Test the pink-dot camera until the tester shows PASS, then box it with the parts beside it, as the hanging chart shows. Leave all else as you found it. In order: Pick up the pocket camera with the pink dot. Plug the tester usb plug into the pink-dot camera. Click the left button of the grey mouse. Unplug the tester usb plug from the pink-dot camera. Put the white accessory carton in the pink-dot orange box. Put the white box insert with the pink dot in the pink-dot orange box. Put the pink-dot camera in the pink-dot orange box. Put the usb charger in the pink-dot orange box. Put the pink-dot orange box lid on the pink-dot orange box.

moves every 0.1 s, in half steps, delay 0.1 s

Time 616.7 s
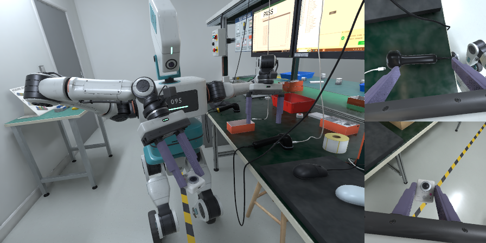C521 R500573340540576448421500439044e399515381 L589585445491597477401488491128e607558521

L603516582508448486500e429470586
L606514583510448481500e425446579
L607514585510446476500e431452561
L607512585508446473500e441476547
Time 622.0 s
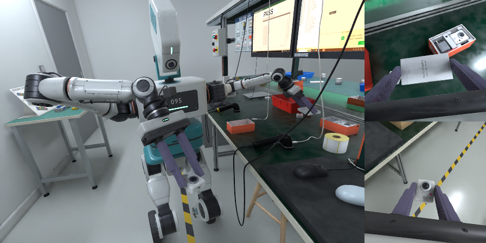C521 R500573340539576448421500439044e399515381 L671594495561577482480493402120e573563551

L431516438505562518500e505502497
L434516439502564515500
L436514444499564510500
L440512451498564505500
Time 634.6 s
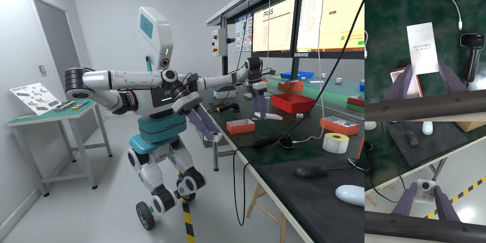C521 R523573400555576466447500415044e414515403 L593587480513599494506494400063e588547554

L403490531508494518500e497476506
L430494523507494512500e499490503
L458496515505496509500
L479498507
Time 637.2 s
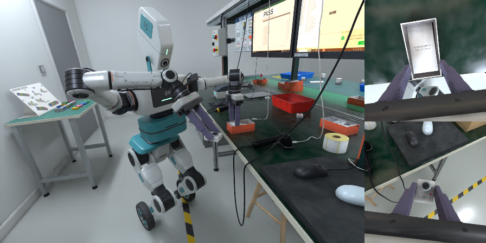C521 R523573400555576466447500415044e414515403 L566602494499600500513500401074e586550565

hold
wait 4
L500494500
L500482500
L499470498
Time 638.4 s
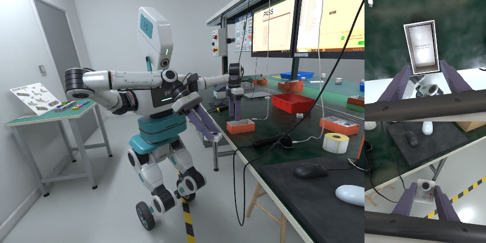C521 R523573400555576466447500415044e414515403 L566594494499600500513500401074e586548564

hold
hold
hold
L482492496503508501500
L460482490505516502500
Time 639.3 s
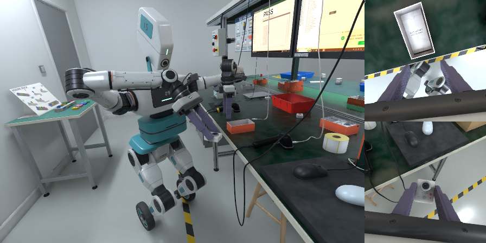C521 R523573400555576466447500415044e414515403 L553587490498600506494506400074e587541551

L387466474512546509500e474436396
L389468473513544511500e466446395
L399470476510538510500e462462404
L416474481509532511500e465476421
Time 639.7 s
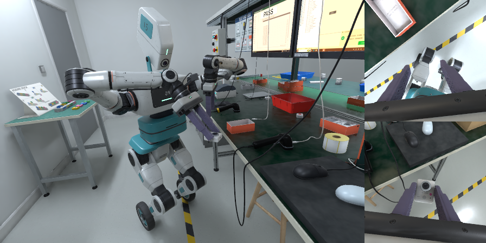C521 R523573400555576466447500415044e414515403 L529579485496599516461514409074e582527528

L441480485505522509500
L465486490501514506500
L484494495500506504500
hold
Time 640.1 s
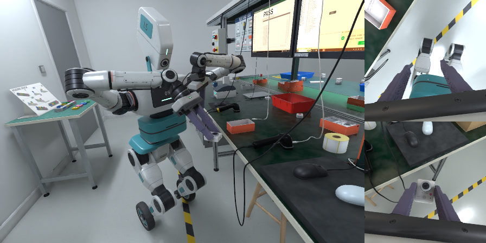C521 R523573400555576466447500415044e414515403 L515575482495598522444515418074e575523515

hold
hold
B499500498
B494500492
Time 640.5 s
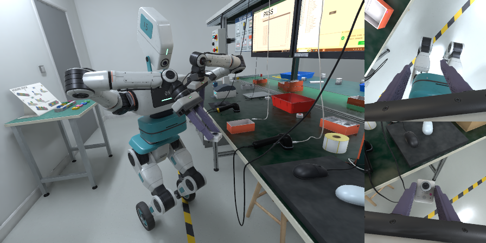C521 R523573400555576466447500415044e414515403 L514575482494597522444515419074e575523515

B487500483
B479500474
R497498499 B473501466
B466501459
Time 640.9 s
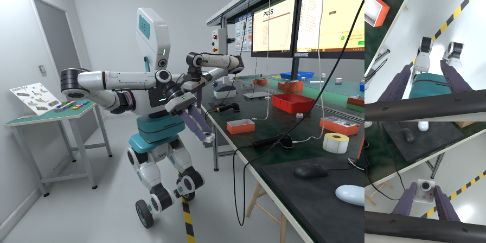C521 R515573401553576463443500418044e406515409 L509575483495597522440514421074e572523513

B460502452
B455502445
R498498501 L498500501500502500500 B451503438
B446504433
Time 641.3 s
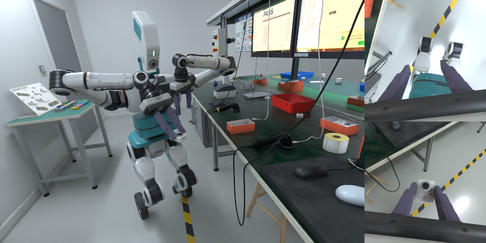C521 R487573407548576456432500427044e380515431 L494575489498597523429515431074e560523510

B442504428
R499498503 B439504425
B438504422
B436505420
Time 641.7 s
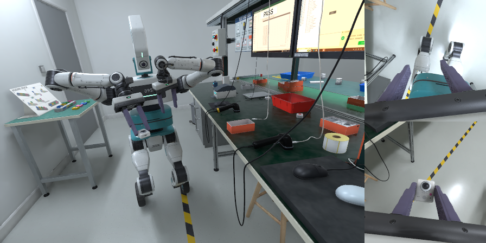C521 R448573425537576446418500443044e349515471 L473575503503597523415515449074e542523509

B435505419
B435505420
R500500500 B436505421
B438505422
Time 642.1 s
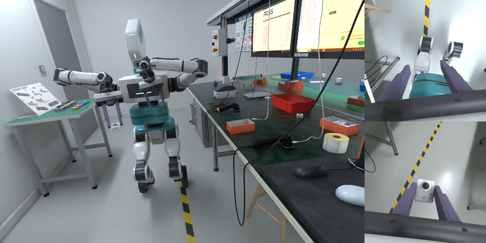C521 R410573454523576439406500465044e326515523 L454575524509597521405515471074e522523512

B440504425
B443503429
B447503434
R502500499 B451503440
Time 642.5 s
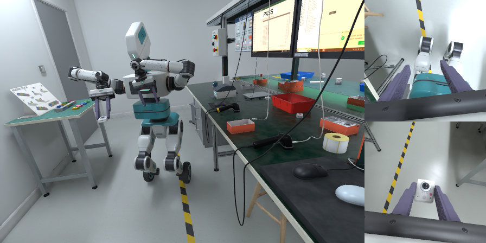C521 R382573489508576435401500488044e316515576 L441575547513597519401515494074e504523520

B456502446
B462502452
B468501459
L501500497 B474501467
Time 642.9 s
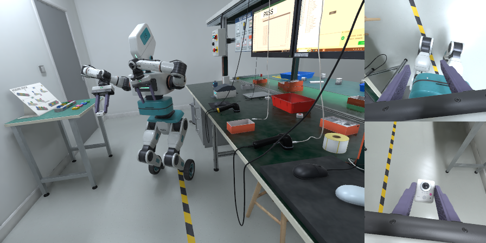C521 R368573518497576435400500505044e317515615 L435575566516597516402515511074e493523528

R502500499 B480500476
B487500485
R503502496 L502500499500498500500 B495500493
hold
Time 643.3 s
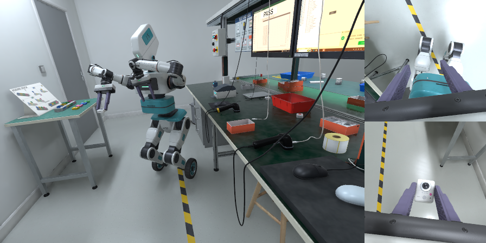C521 R363573533492576435401500513044e320515633 L433575574517597514403515518074e488523533

hold
hold
hold
B498500501
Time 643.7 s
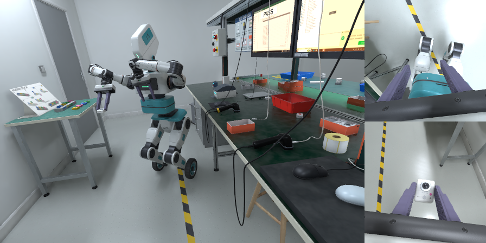C521 R363573532491576436401500513044e320515633 L433575574517597515403515518074e488523532

B492500506
B483500514
B472500522
R503498501 B462499529
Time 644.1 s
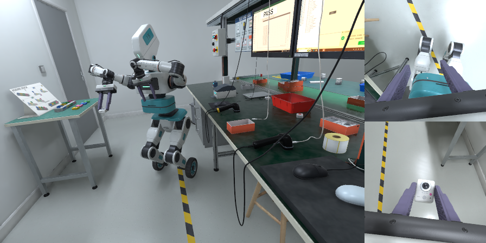C521 R366574534493576436401500511044e322515634 L436575577517597515402515516074e492523537

B453498536
B446498541
L503500501 B441498546
B437497549
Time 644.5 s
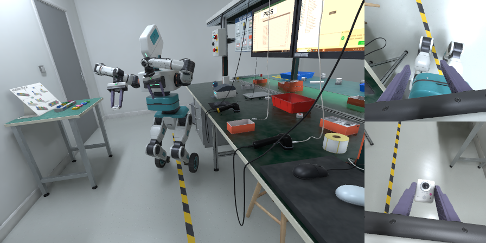C521 R387574544500576435400500501044e332515639 L451575595515597517401515505074e511523560

B435497551
R500498500 B434497552
B435497551
B437497549
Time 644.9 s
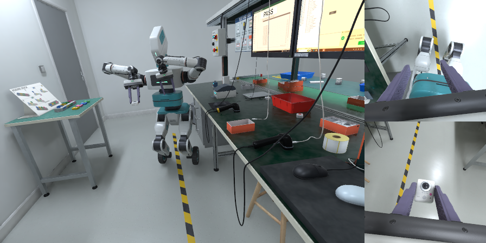C521 R414573563509576436401500485044e345515648 L470575623512597519402515490074e535523599

B441497546
B447497542
B454498536
B463499530
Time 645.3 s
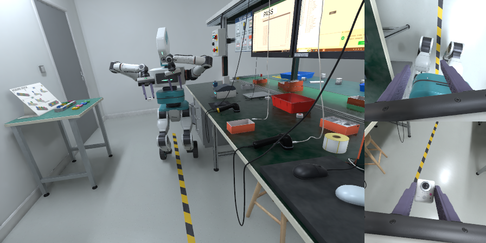C521 R436573584518576438404500471044e356515658 L483575652510597520404514476074e550523636

L499500498 B472500523
R497502499 B482500515
B492500506
hold
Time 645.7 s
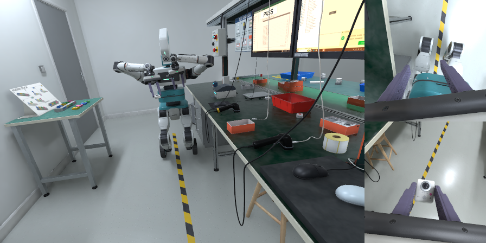C521 R446573596523576439407500464044e361515664 L488575667508597521406514469074e556523656

L499500498
hold
hold
hold
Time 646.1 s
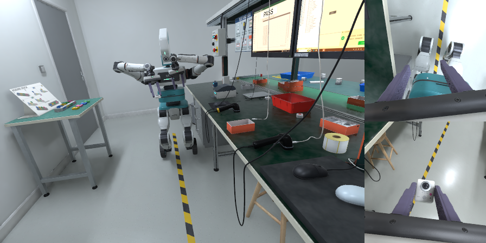C521 R446573596523576439407500464044e360515664 L488575667508597521406515469074e556523656

B500500500
B506500505
B517500516
B530501530
R503502496 B542502542
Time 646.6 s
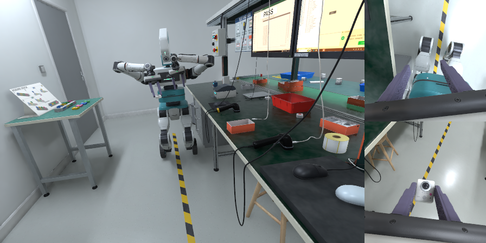C521 R449573593525576440407500462044e362515659 L489574664508597521407515467074e558523655

R503502498 B552502550
L502500499 B558503556
B560503559
B559503558
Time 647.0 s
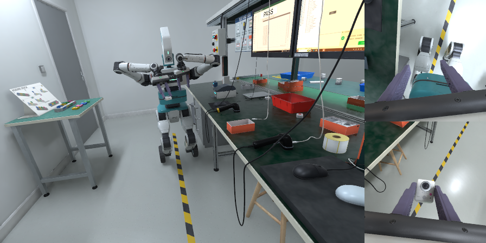C521 R472573570533576444414500449044e376515623 L501575647505597522413515454074e570523649

B555503554
B547502546
B537501536
B524501524
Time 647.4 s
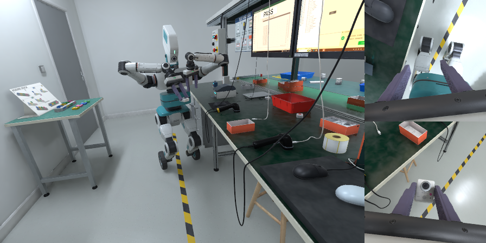C521 R501574549542576451424500435044e398515586 L518575630501597523421515440074e585523643

B511501511
R497496502 L498500501
hold
hold
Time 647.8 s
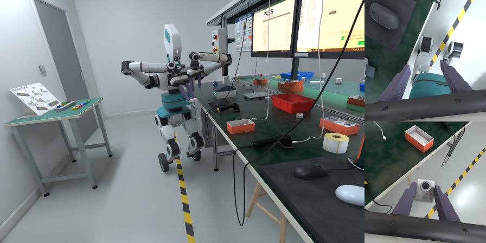C521 R510573545544576452427500432044e405515576 L523575626500597523424515436074e590523642

hold
hold
hold
L515512503497500504462
L535526506495502507500
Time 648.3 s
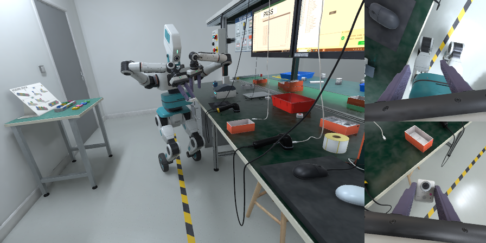C521 R509573545544576452427500432044e405515577 L522575626500597523424515436074e589523642

L557540507491502512500
L574552509487504514500
L587560513484504516500
L593562514484504516500
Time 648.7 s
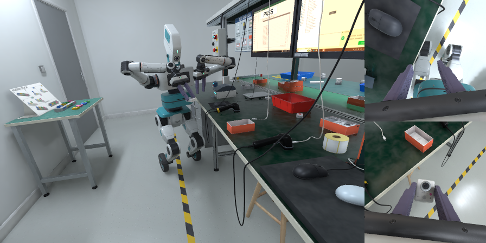C521 R509573545544576452427500432044e405515577 L534583628492598516422504437049e602533655

L597558517485504513500
L601550521485506511500
L608536529489508504500
L612524536490508499500
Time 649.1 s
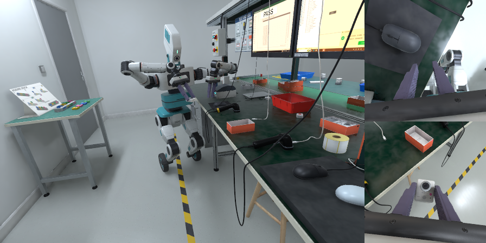C521 R509573545544576452427500432044e405515577 L555596631480598505421487441036e613547687

L613512542493508495500
L613504547495508491500
L615500546495508491500
L615500546495510491500
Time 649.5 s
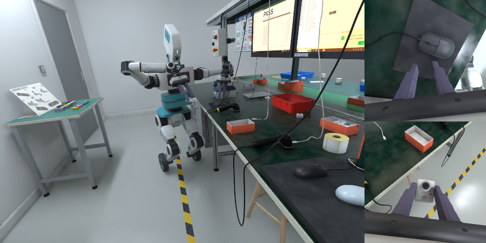C521 R509573545544576452427500432044e405515577 L580599640482598499417485447036e610550712

L615500546497510490500
L614500544497508490500e482504545
L614500544495508491500e484506537
L613500547497510490500e486506528
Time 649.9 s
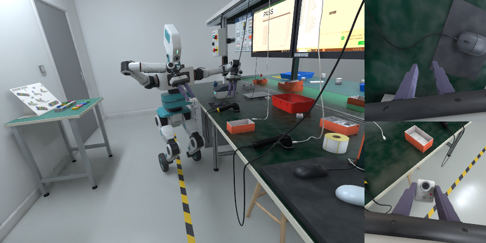C521 R509573545544576452427500432044e405515577 L605600650488599497413487453036e605551725

L615500546496510489500e490502519
L614500544496508489500e495500512
L614500544497508490500e499502503
L614500544497510490500
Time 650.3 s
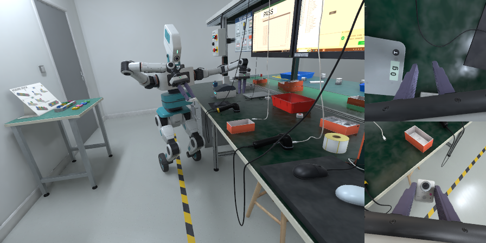C521 R509573545544576452427500432044e405515577 L630600661494600494409492460036e602551730

L611500548497510490500
L606498555500510491500
L591496573505510493500
L571494593509512492500
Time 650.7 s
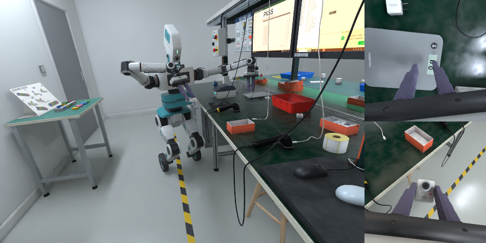C521 R509573545544576452427500432044e405515577 L654600673498600492406496467036e603551728

L547490609515512494500
L530490619521512497500
L520490622523512501500e493504516
L516490622523512501500
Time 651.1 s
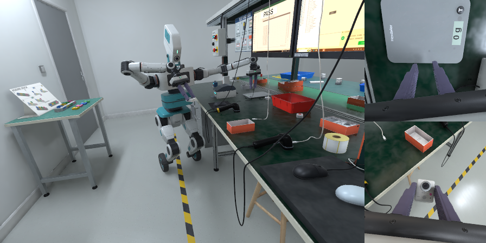C521 R509573545544576452427500432044e405515577 L666598696501600503403502476036e602550730

L516490622523512501500
L517490624524514502500
L517488624523514503500
L516488622523512503500
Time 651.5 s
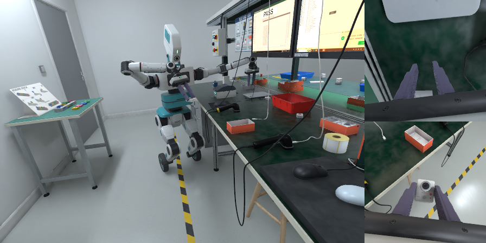C521 R509573545544576452427500432044e405515577 L669596724501598520401503486036e600550733

L517488621523512503500
L518490618523512503500
L516492601520510503500
L513492580515508503500
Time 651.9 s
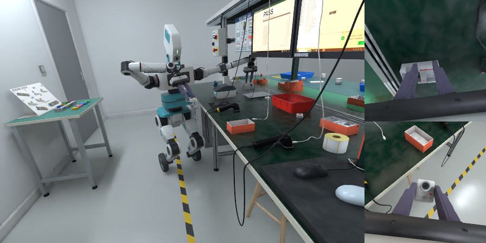C521 R509573545544576452427500432044e405515577 L672594752500594535400501495036e600547733

L511494553512506500500
L509498529507504501500
L504500511
hold
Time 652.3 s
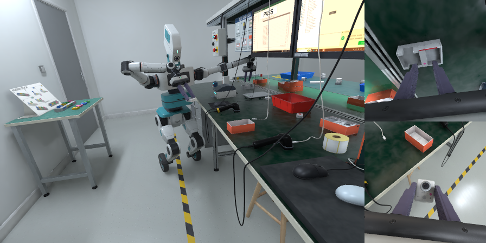C521 R509573545544576452427500432044e405515577 L674592765500590543400500500036e601546731

hold
hold
hold
L504518507502498499500
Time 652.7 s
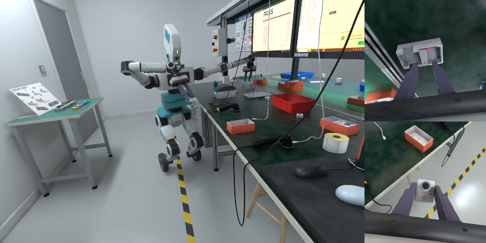C521 R509573545544576452427500432044e405515577 L674592765500590543400500500036e601546731

L506538515502496499500
L505552513500496500500
L504556507500496500500
L501546502
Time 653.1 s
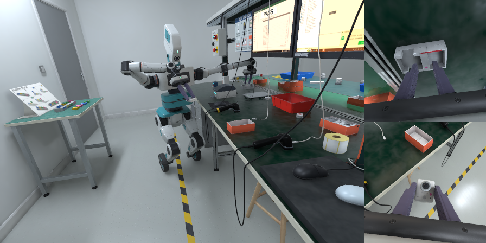C521 R509573545544576452427500432044e405515577 L675601768499590544400500497036e602548730

L500530500
L498514501
hold
hold
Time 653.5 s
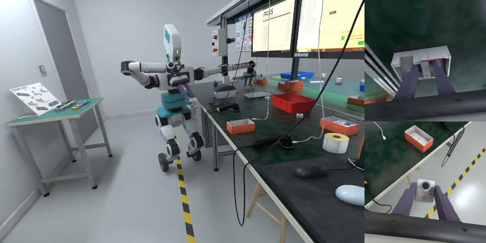C521 R509573545544576452427500432044e405515577 L675607768499590544400500497036e602549730

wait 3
L501500502
L499500503
hold
hold
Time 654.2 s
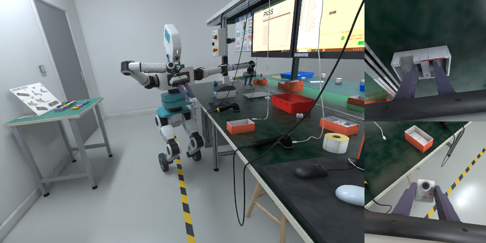C521 R509573545544576452427500432044e405515577 L675607768499590544400500497036e602549730

hold
L500500500500500500475
hold
hold
hold
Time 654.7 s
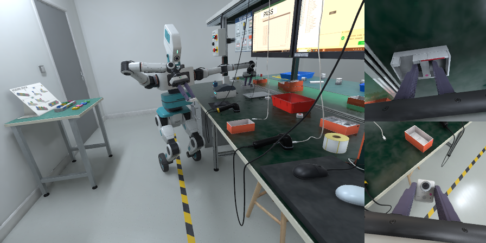C521 R509573545544576452427500432044e405515577 L675607768499590544400500497024e601549731

hold
hold
L500500500500500500492
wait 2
L500478500
L502456495500502500500
L503446469499508503500
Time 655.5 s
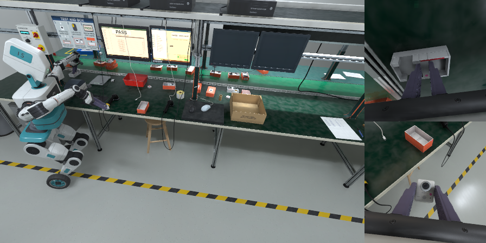C540 R348733566557576531547500412044e291675473 L173765783457590510478500402018e191708702

L562446490496516501500
L592462484497524503500
L612478478496528501500e501508501
L622488474493530501500
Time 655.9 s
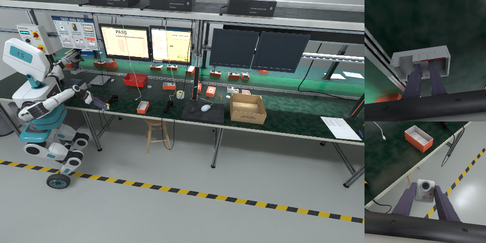C540 R348733566557576531547500412044e291675473 L186754781458590514467499406018e191706702

L626488476493532501500
L624490473494534503500
L621492467496536501500
L617498457499542499500
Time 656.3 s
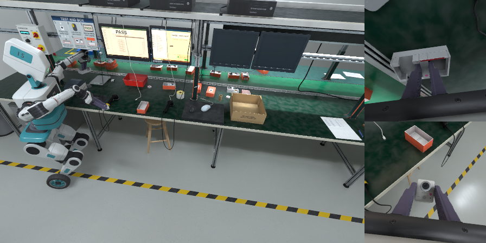C540 R348733566557576531547500412044e291675473 L213751776461590520445494417018e196708703

L610502444503546497500
L606506434507550496500
L603508429507554496500
L601508426507554499500
